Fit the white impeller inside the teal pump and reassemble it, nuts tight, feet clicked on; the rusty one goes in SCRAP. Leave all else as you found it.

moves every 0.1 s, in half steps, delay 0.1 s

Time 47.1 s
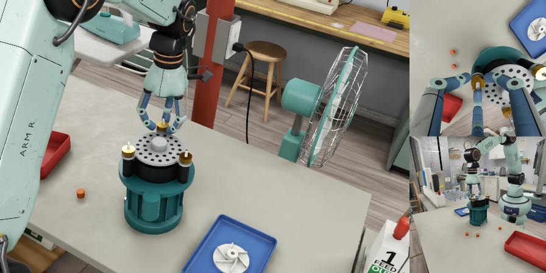C535 R493630440500600500479500402030t500477647i520511647m480511647e461533366

hold
R500500500500498500500t500505500i495497500m504498500
R500500500500494500500
R500500500500490500500t500505500i495497500m504497500
R500500500500480500500t500500499i499499500m505497500
R500500500500444500500t500503498i495497497m504498498
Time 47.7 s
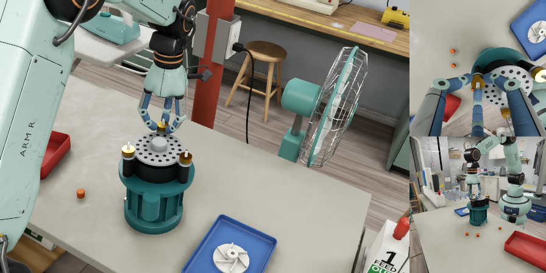C535 R493630440500600500485500401023t500480647i517510648m483510647e461533366

R500500500500404500500t500507497i491494495m509496495
R500500500500386500500t500510496i487492493m512495493
R500500500500380500500i487491493m513495494
R500498500500380500500
R502498501500380500500i487490493m513496494
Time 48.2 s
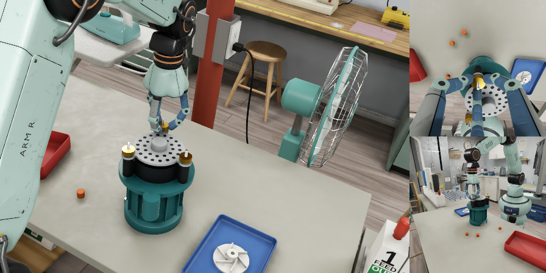C535 R493630439500600500570500428020t500482646i516510647m484508646e461533366

R502498501501380498500
R499498502501380498500i488490493
R499498502500378500500
R499498502500380500500
R499498502501380498500
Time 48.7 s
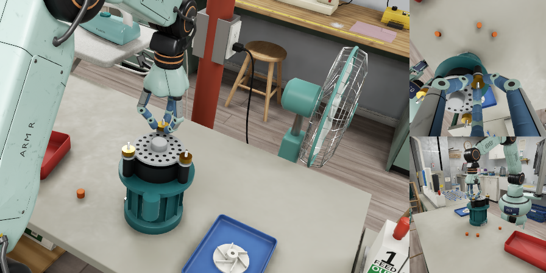C535 R493630439500600500598500521020t500482646i516510647m484508646e461533366

R499498502501380498500
R499498502498382499500m514497494
R499498502498380499500
R497498501501380498500
R497498501501380498500
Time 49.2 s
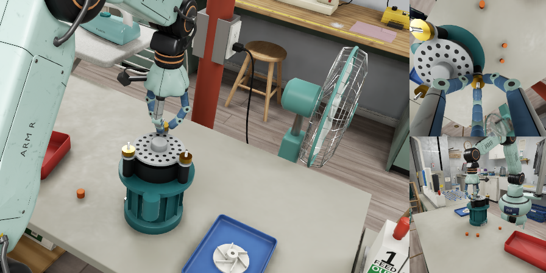C535 R493630440500600500513500599020t500482646i516509647m484508646e461533366

R497498501500382500500
R497498501498380499500
R498498499500378500500
R498498499500378500500
R498498499501382498500
